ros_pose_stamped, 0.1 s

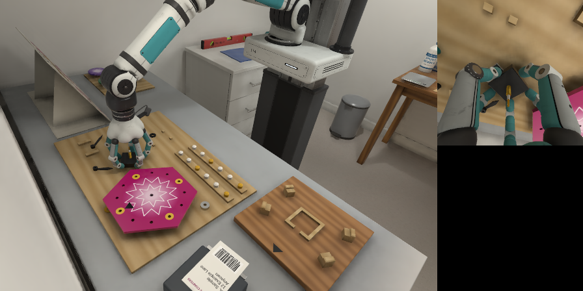R 736 7 831, 0 0 -100, 52 85 0, 62, tips 0 -39 147, 37 -12 147, 23 31 147, -23 31 147, -37 -12 147. Base. Camera 975 635 1378, -56 -57 -60, -75 65 8
pose: {position: {x: 0.7361, y: 0.0068, z: 0.8315}, orientation: {x: -0.271, y: -0.963, z: 0.001, w: 0.000}}
gripper: {position: 0.0615}
thumb: {thumb_x: 0.0000, thumb_y: -0.0387, thumb_z: 0.1470}
index: {index_x: 0.0365, index_y: -0.0116, index_z: 0.1471}
middle: {middle_x: 0.0225, middle_y: 0.0314, middle_z: 0.1472}
ring: {ring_x: -0.0230, ring_y: 0.0313, ring_z: 0.1472}
little: {little_x: -0.0365, little_y: -0.0116, little_z: 0.1471}
base: {forward: 0.0000, left: 0.0000, turn_left: 0.000}

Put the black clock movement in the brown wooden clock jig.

pose: {position: {x: 0.7361, y: 0.0068, z: 0.8316}, orientation: {x: -0.271, y: -0.963, z: 0.001, w: 0.000}}
gripper: {position: 0.0436}
thumb: {thumb_x: 0.0000, thumb_y: -0.0310, thumb_z: 0.1469}
index: {index_x: 0.0291, index_y: -0.0097, index_z: 0.1461}
middle: {middle_x: 0.0174, middle_y: 0.0244, middle_z: 0.1471}
ring: {ring_x: -0.0180, ring_y: 0.0246, ring_z: 0.1471}
little: {little_x: -0.0292, little_y: -0.0097, little_z: 0.1462}
base: {forward: -0.0001, left: 0.0001, turn_left: 0.000}
